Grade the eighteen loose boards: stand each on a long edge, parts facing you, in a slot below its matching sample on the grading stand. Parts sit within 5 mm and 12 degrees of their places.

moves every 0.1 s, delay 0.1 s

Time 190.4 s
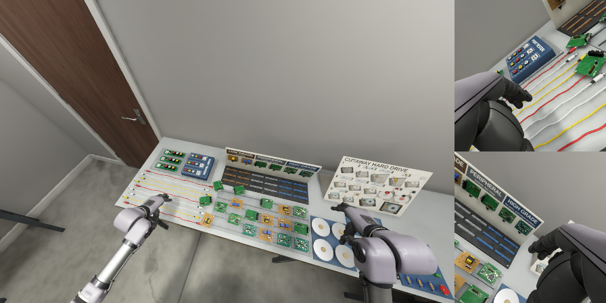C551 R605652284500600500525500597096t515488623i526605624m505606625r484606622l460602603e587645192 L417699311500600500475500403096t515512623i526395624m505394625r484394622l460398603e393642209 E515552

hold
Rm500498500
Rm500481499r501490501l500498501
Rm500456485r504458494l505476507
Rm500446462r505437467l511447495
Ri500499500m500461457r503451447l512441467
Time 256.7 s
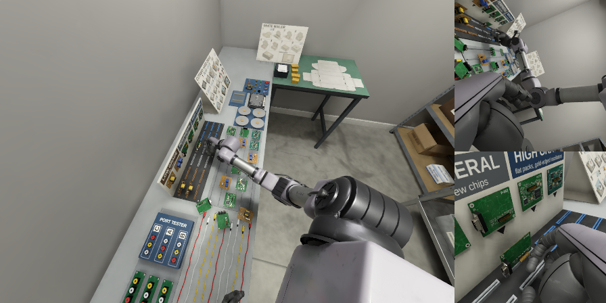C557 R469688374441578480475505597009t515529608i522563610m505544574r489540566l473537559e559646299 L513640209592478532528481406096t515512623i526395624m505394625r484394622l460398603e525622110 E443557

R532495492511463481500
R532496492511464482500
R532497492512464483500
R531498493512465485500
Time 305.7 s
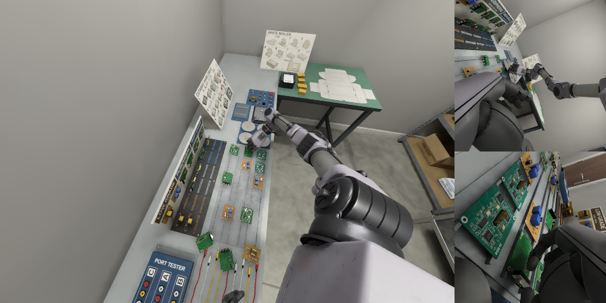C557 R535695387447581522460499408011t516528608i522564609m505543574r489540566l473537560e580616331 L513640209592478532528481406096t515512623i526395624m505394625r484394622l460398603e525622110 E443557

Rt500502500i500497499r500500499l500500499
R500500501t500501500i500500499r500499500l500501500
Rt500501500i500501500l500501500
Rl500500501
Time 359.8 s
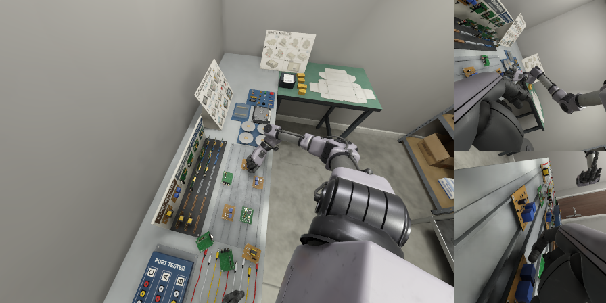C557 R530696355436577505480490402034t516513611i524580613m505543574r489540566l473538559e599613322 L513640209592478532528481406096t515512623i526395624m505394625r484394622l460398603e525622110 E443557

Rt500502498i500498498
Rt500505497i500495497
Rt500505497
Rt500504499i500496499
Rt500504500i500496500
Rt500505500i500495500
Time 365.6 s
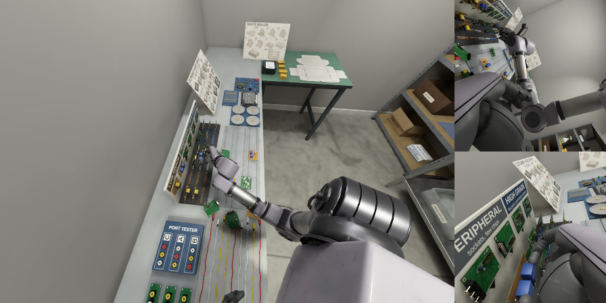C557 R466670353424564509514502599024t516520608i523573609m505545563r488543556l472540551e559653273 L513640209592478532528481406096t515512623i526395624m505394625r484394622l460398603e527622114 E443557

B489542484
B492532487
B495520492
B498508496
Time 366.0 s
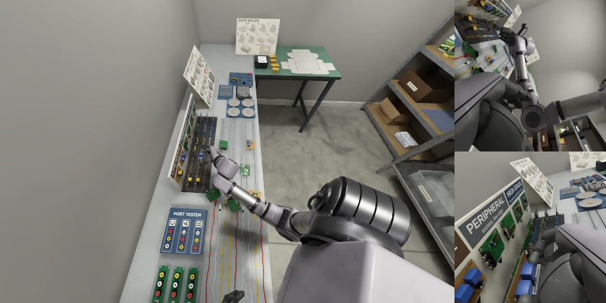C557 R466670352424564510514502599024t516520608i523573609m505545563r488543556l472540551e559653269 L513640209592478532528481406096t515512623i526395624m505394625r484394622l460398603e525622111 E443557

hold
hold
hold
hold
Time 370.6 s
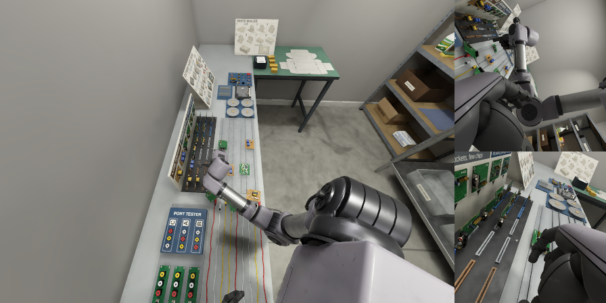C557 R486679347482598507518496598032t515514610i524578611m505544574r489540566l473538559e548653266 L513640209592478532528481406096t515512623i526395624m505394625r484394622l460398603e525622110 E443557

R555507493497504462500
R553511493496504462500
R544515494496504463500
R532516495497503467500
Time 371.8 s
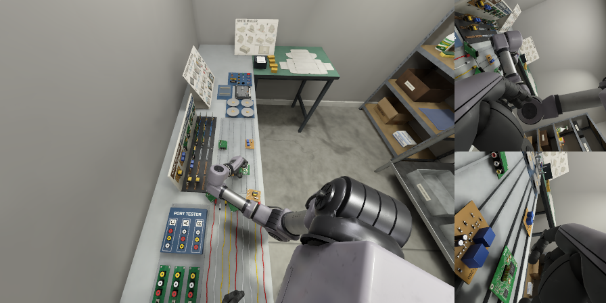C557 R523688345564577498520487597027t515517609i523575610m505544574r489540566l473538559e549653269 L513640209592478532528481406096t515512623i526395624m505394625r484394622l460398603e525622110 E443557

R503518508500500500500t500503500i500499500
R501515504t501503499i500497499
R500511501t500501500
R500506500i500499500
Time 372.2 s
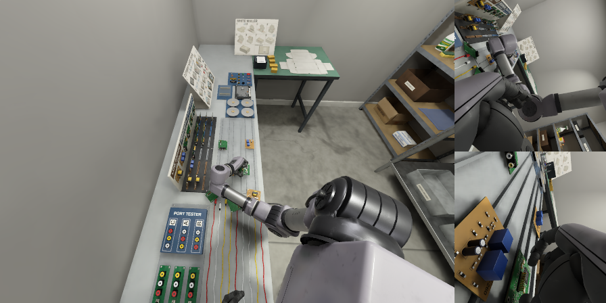C557 R524695348564577498520486597021t516521608i523571609m505544574r489540566l473538559e550653273 L513640209592478532528481406096t515512623i526395624m505394625r484394622l460398603e525622110 E443557

Rt500502499i500497499m500500499r500500499
R500500500t500501500i500500501m500500501r500499500
Rt500501500i500499500m500500501
Ri500499500r500500501
Rt500504500i500495500
hold
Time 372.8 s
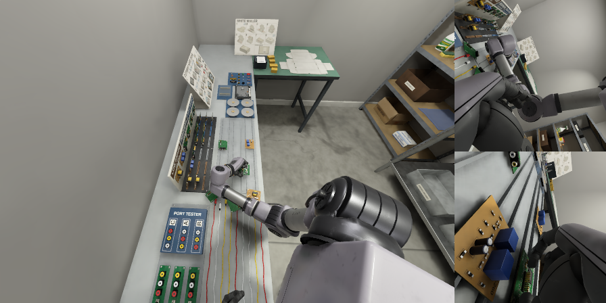C557 R524696348564577498520487597019t516523608i523569609m505544575r489540566l473538559e550653273 L513640209592478532528481406096t515512623i526395624m505394625r484394622l460398603e525622110 E443557

Rt500504500i500495500
Ri500495500
Rt500502500i500495500
Rt500502500i500495500
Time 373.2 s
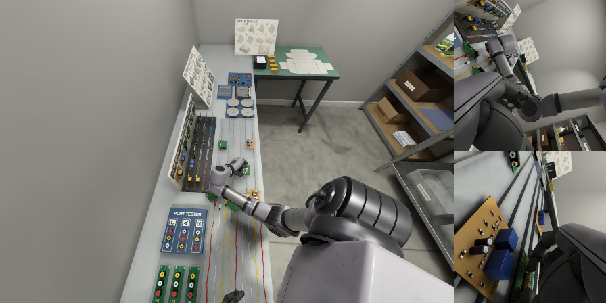C557 R524696348564577498520486597011t516527608i522562610m505544575r489540566l473538559e550653273 L513640209592478532528481406096t515512623i526395624m505394625r484394622l460398603e525622110 E443557

Rt500500499i500499499
Rt501504498i500495497m500500498r500500498l500500499
Rt501508496i499492495m500500497r500500497l500500497
Rt501510496i499491495m500500497r500500497
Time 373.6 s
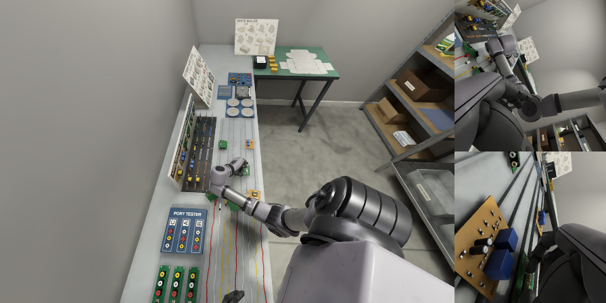C557 R524696348564577498520487597011t515527608i522561610m505544573r489540564l473538558e550653273 L513640209592478532528481406096t515512623i526395624m505394625r484394622l460398603e525622110 E443557

Rt501511496i499489495m500500497r500500497l500500498
Rm500500497r500500497l500500498
Rm500500497r500500497l500500498
Rm500500497r500500497l500500498
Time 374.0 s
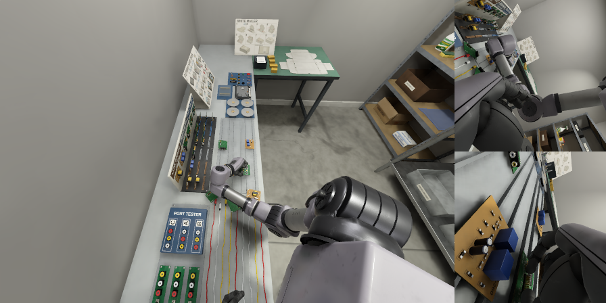C557 R524696348564577498520486597010t515527609i522561610m505544569r489540561l473538555e550653273 L513640209592478532528481406096t515512623i526395624m505394625r484394622l460398603e525622110 E443557

hold
R500496500m500500497r500501497l500501498
R499491502500500501500
R496486508500499506500m500500497l500501498
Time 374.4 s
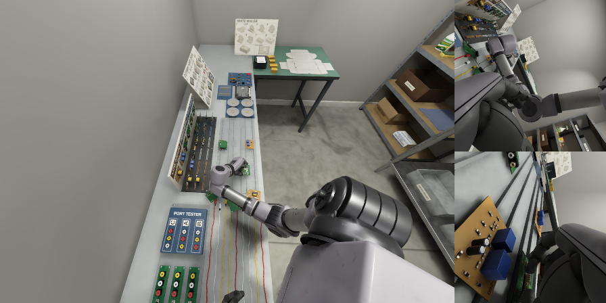C557 R524695348564577498520487597010t515527609i522561610m505544566r488541558l473538553e550653273 L513640209592478532528481406096t515512623i526395624m505394625r484394622l460398603e525622110 E443557

R491482516501499513500m500501498r500501499
R484480529502499521500
R477480539503499525500m500501499r500502499l500501499
R474482545503499527500
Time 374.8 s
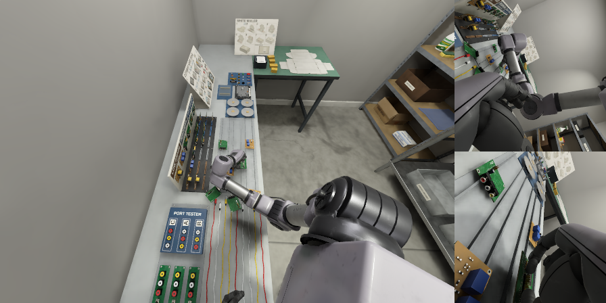C557 R518688357544590500521489597011t514527609i522561610m505545563r488542556l473539551e552652278 L513640209592478532528481406096t515512623i526395624m505394625r484394622l460398603e525622110 E443557

R473486545502499526500
R474489545502498525500
R474490546503498526500
R474492546503499526500
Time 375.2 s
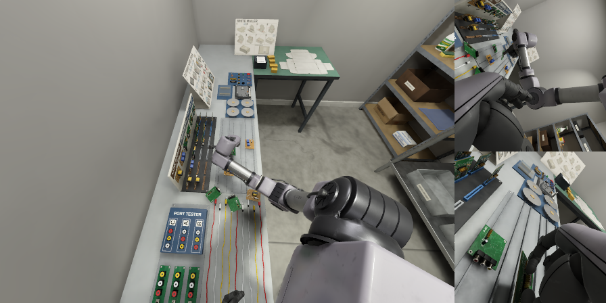C557 R504682378506600504522495597011t514527609i522561610m505545563r488543556l472540551e555648294 L513640209592478532529481406096t515512623i526395624m505394625r484394622l460398603e525622110 E443557

R474494546503499526500
R472495547503499527500
R473497546503499527500
R473499547504499528500t503511496
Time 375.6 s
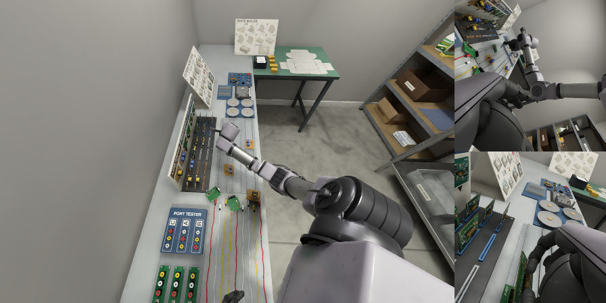C557 R491679398467594507522500598011t514527609i522561610m505545563r488543556l472540551e556642307 L513640209592478532529481406096t515512623i526395624m505394625r484394622l460398603e525622110 E443557

R474501546504498530500
R479504538503498529500
R485506530503499528500
R493505516503500517500
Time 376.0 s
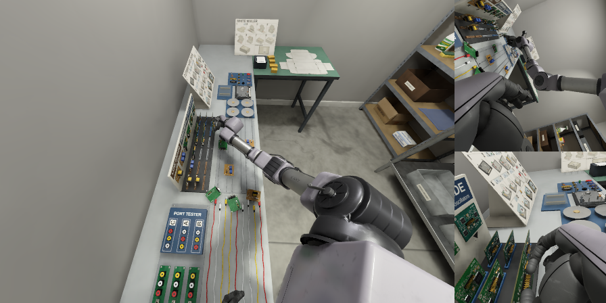C557 R479679416430571509517505598011t515527609i522561610m505545563r488543556l472540551e550635316 L513640209592478532529481406096t515512623i526395624m505394625r484394622l460398603e525622110 E443557

hold
hold
hold
hold
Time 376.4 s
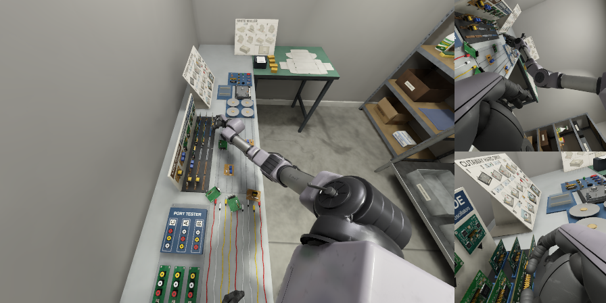C557 R477680419424564510517505598011t515527609i522561610m505545563r488543556l472540551e547634318 L513640209592478532528481406096t515512623i526395624m505394625r484394622l460398603e525622110 E443557

hold
R493510502499500499500
R487518504498500499500
R489517503
R496514501
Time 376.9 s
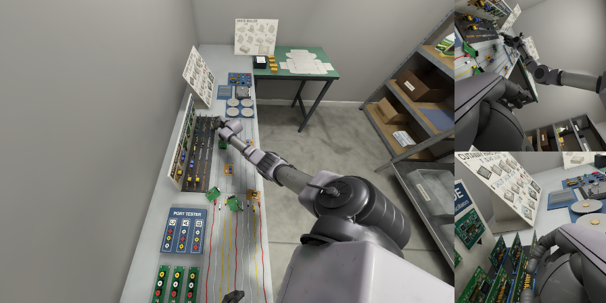C557 R474684420424564509517506598011t515527609i522561610m505545563r488543556l472540551e539631320 L513640209592478532528481406096t515512623i526395624m505394625r484394622l460398603e525622110 E443557

R500512498
R500508498499500499500
R500507500495500500500
R500506503492500500500
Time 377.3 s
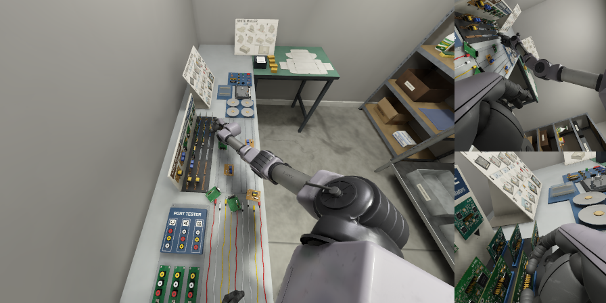C557 R473689419424565509517507598011t515527609i522561610m505545563r488543556l472540551e536630320 L513640209592478532528481406096t515512623i526395624m505394625r484394622l460398603e525622110 E443557

hold
hold
hold
R500502500499500500500
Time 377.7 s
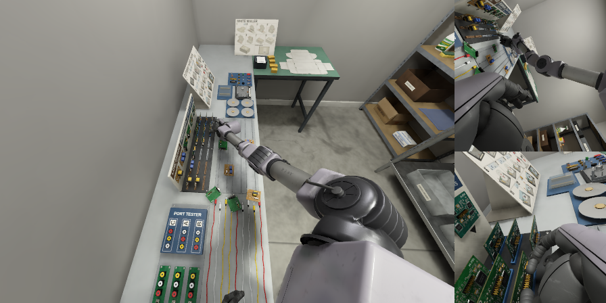C557 R473690420424565504517513598011t516527609i522561610m505545563r488543556l472540551e534626323 L513640209592478532528481406096t515512623i526395624m505394625r484394622l460398603e525622110 E443557

hold
hold
R501502499t501509497i499492496
Rt501503499i500497499
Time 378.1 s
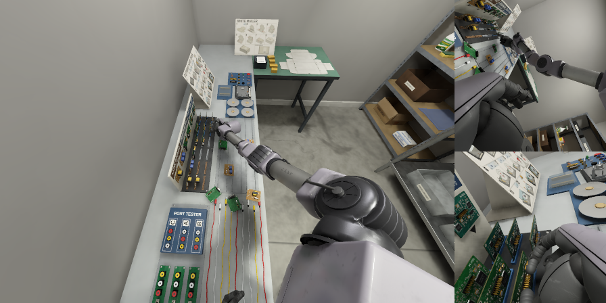C557 R473690420424565504517514598011t516526609i522561610m505545563r488543556l472540551e534626323 L513640209592478532528481406096t515512623i526395624m505394625r484394622l460398603e525622110 E443557

Rt500499500i500501500
hold
Rt500498500
Ri500502500
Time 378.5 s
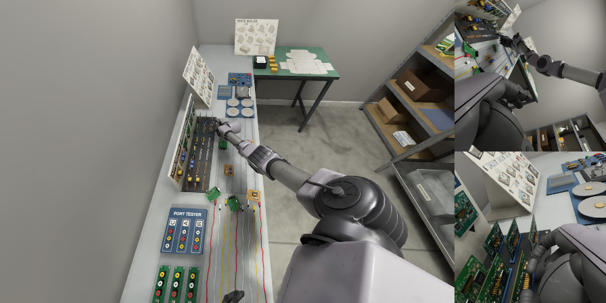C557 R474690420424565504517514598012t516526609i522561610m505545563r488543556l472540551e534626323 L513640209592478532528481406096t515512623i526395624m505394625r484394622l460398603e525622110 E443557

Rt500497500i500504500m500500501
Rt500496500i501508500m500499504r500498504l500499503
Rt500498500i501506500m500500506r500497506l500499504
Rt500501500m500500506r500497507l500499505
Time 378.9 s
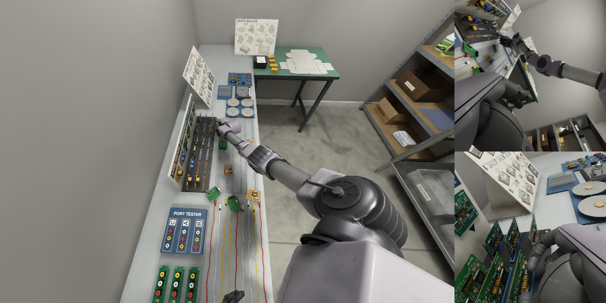C557 R473690420424565504517514597018t516522609i523566610m505545564r488543557l472539551e534626323 L513640209592478532528481406096t515512623i526395624m505394625r484394622l460398603e525622110 E443557

R501499500m500500506r500499505l500499505
R504496500m500499505r500500504l500499504
R508492497500499497500l500499503
R513489487501499487500
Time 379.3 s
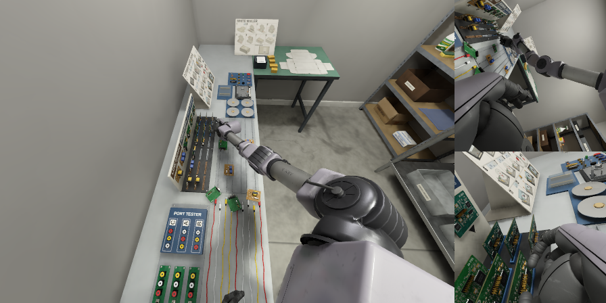C557 R475689420425566503517514598018t516523609i523569610m505544573r489540565l473538558e538629322 L513640209592478532528481406096t515512623i526395624m505394625r484394622l460398603e525622110 E443557

R517488476502499477500i500500499m500500501r500500501
R517491464503499470500
R516494456503498465500
R513497452503498463500
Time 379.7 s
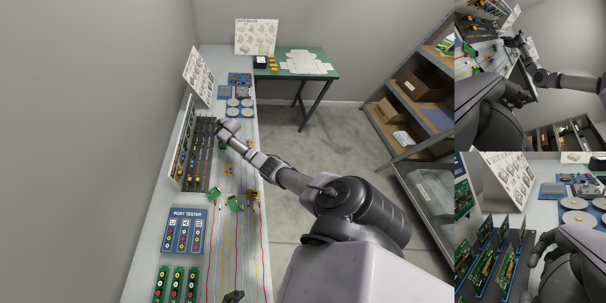C557 R482685410448585505519506598018t516523609i523569609m505544574r489540566l473537559e547636315 L513640209592478532528481406096t515512623i526395624m505394625r484394622l460398603e525622110 E443557

R511500452502499462500
R509503452502499461500
R507505455502498462500
R505508464502498465500
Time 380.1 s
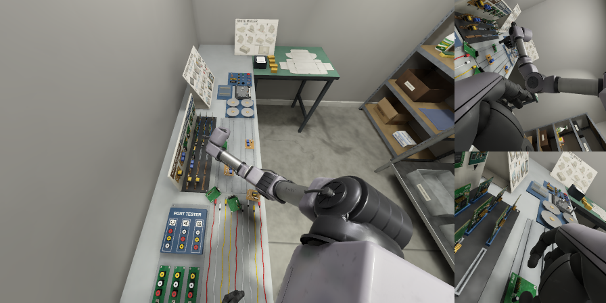C557 R489685390501600509517491598018t516523609i523569609m505544574r489540566l473537559e541644301 L513640209592478532528481406096t515512623i526395624m505394625r484394622l460398603e525622110 E443557

R503508475501499470500
R500505486500499482500
hold
hold
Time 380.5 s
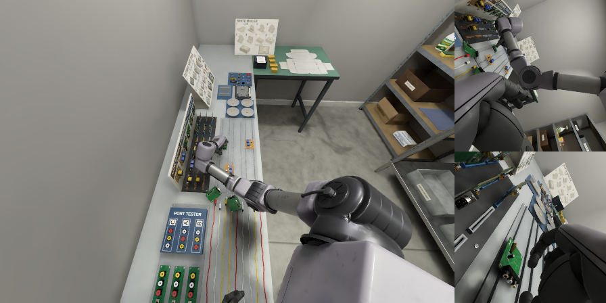C557 R493688379540591512510483598018t516523609i523569609m505544574r489540566l473537559e530644293 L513640209592478532528481406096t515512623i526395624m505394625r484394622l460398603e525622110 E443557

hold
hold
R500500500
R503504505t500503499i500497500
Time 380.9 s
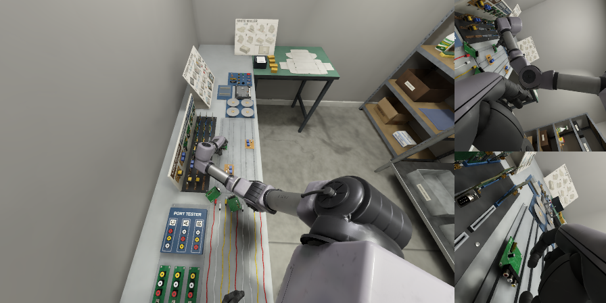C557 R493688378541590511509483598018t516523609i523569609m505544574r489540566l473537559e530644293 L513640209592478532528481406096t515512623i526395624m505394625r484394622l460398603e525622110 E443557

R508512513t500501499i500499500
R507516516t500504499i500496499m500500498r500500498l500500499
R504518511t500501500i500498500m500499500r500499500l500501500
R499517504m500499500r500500501
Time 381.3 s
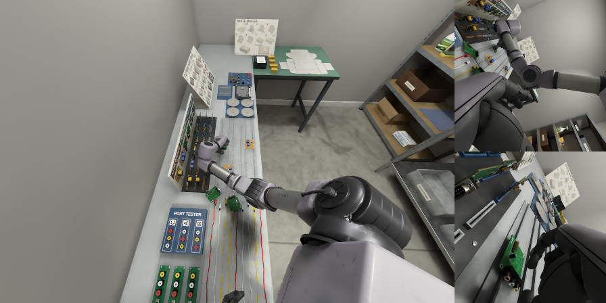C557 R495692383541590511509484598015t516525608i523567609m505544574r489540566l473537559e530643296 L513640209592478532528481406096t515512623i526395624m505394625r484394622l460398603e525622110 E443557

R498514500t500504499i500496499m500500498r500500499l500500499
R498508500501500500500t500501500i500500501m500501500r500501500l500499500
Rt500502500i500498500
R500501499t499499501i500502501m500500502r500500501l500500501
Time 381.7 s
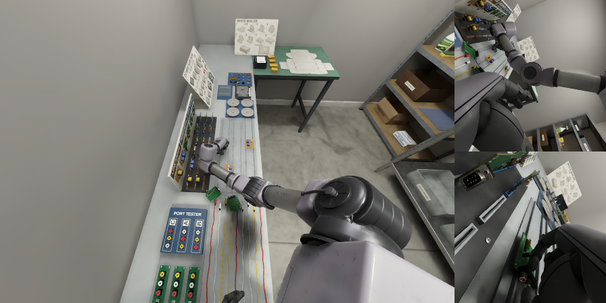C557 R495698384541590512509483598010t516528608i522564609m505543573r489540565l473538559e528642297 L513640209592478532528481406096t515512623i526395624m505394625r484394622l460398603e525622110 E443557

hold
Rt500499500
Rt500503500i499496500
Rt500506500
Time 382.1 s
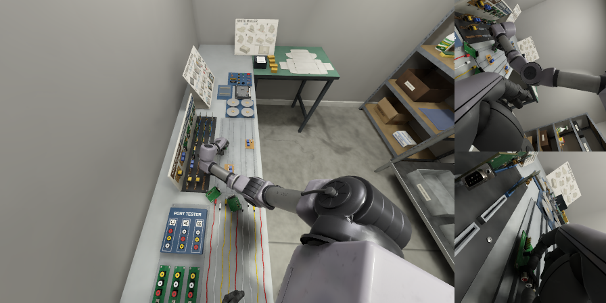C557 R495698384541590512509483598012t515528608i523565610m505543574r489540566l473538560e529642297 L513640209592478532528481406096t515512623i526395624m505394625r484394622l460398603e525622110 E443557

Rt500505500i499495500
Ri499495500
Rt500499500i499495500
Rt500498499i500499499
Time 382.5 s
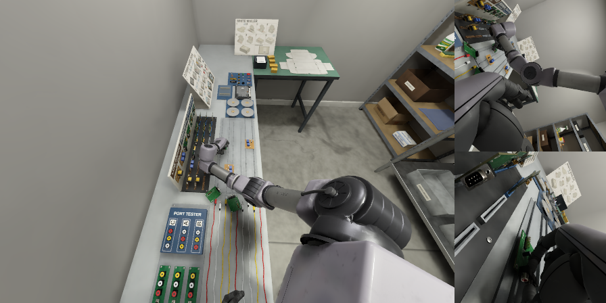C557 R495698384541590512509483598004t515532609i522559610m505543574r489540566l473538560e529642297 L513640209592478532528481406096t515512623i526395624m505394625r484394622l460398603e525622110 E443557

Rt501503498i500497498m500500498r500500498l500500498
Rt501507497i499495497m500500497r500500497
Rt501504499i500498499m500500497r500500497l500500497
Ri500497499m500500497r500500497
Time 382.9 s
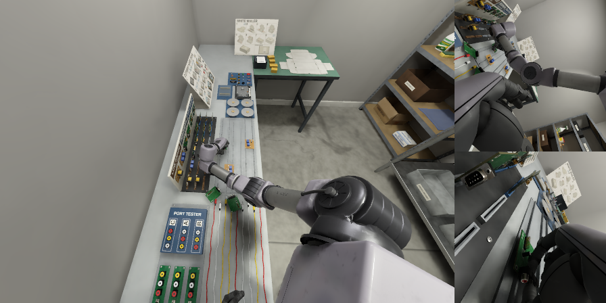C557 R495698384541590512509483598003t515532608i522558609m505543572r489540563l473538557e529642297 L513640209592478532528481406096t515512623i526395624m505394625r484394622l460398603e525622110 E443557

Rm500500497r500500497l500500498
Rm500500497r500500497l500500498
Rm500500497r500501497l500500498
R500498500
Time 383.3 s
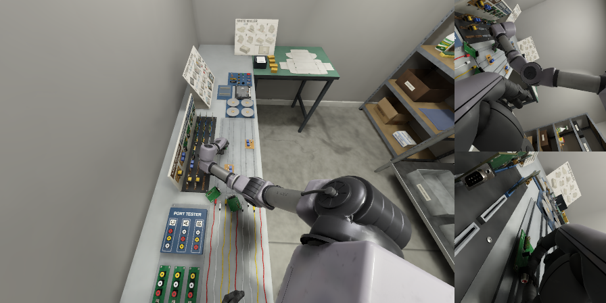C557 R495698384541590512509483598004t515532608i522558609m505544568r489540560l473538555e529642297 L513640209592478532528481406096t515512623i526395624m505394625r484394622l460398603e525622110 E443557

R500494500m500501498r500501499l500501499
R497487498500500505500
R493481495500501514500
R486478490501502524500m500500499l500501499
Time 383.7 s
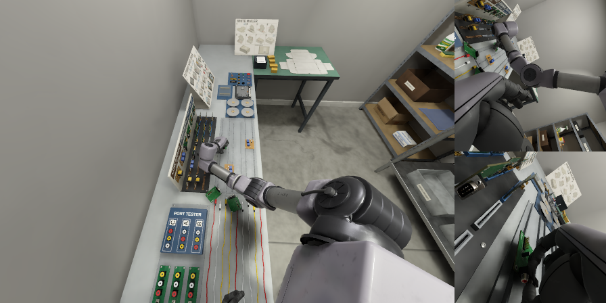C557 R493693383532594512512484598004t515532608i522558610m505545566r488541558l473538554e532644295 L513640209592478532528481406096t515512623i526395624m505394625r484394622l460398603e525622110 E443557

R477480483502502533500
R470483479502502539500t501504499i500496498
R467487477502502541500i500495498m500500499r500501499l500501499
R467491478502502541500t501506498i500495497m500500498r500501498
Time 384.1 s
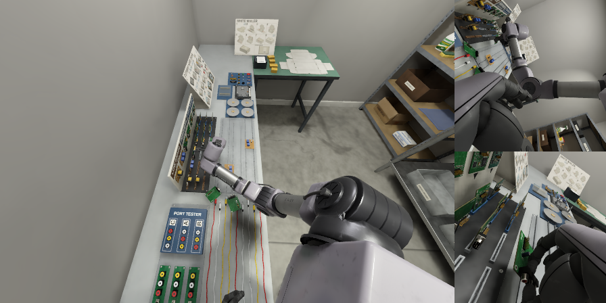C557 R481686376486598514521489597004t515532608i522558609m505544565r488542558l472539553e541648290 L513640209592478532528481406096t515512623i526395624m505394625r484394622l460398603e525622110 E443557

R467495478502502542500i500494497l500501499
R471499481502502540500t501507497i500493496l500500499
R477503486502502535500t501508497
R485505491501501526500m500501499
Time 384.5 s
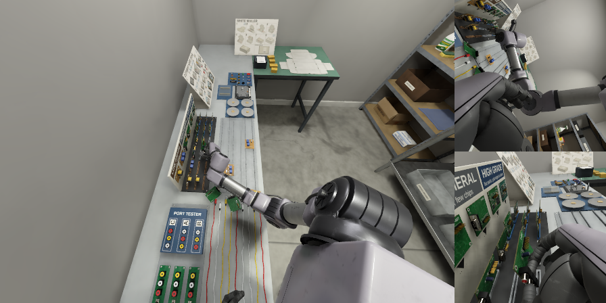C557 R465683367434573518527501596003t515533608i522558609m505544563r488542556l472540551e549652280 L513640209592478532528481406096t515512623i526395624m505394625r484394622l460398603e525622110 E443557

R494503496500500512500i499492496r500501499
Rt502507498i500493497
Rt502504499i500495498
Ri500496498m500499501r500499501
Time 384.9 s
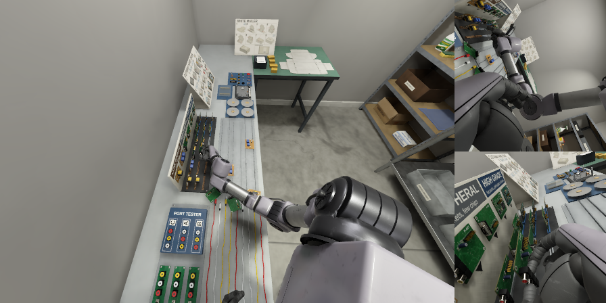C557 R462684365423560519527505596004t515533608i522558610m505545562r488543556l472540551e552653277 L513640209592478532528481406096t515512623i526395624m505394625r484394622l460398603e525622110 E443557

Rt501503499m500499502l500500501
R499502500r500499502
R494510501500499500500
R490518503
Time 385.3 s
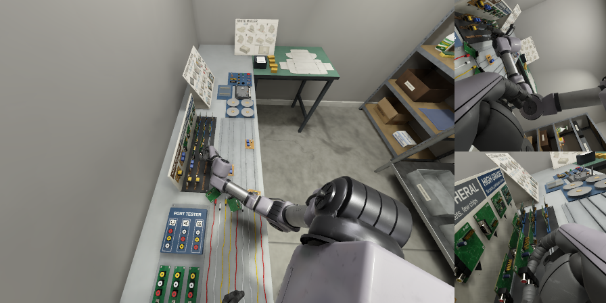C557 R462685365423561519527505596004t515532608i522558610m505544564r488542557l472540552e552653277 L513640209592478532528481406096t515512623i526395624m505394625r484394622l460398603e525622110 E443557

R492518502
R496514500
R499511498m500500501
R500507498
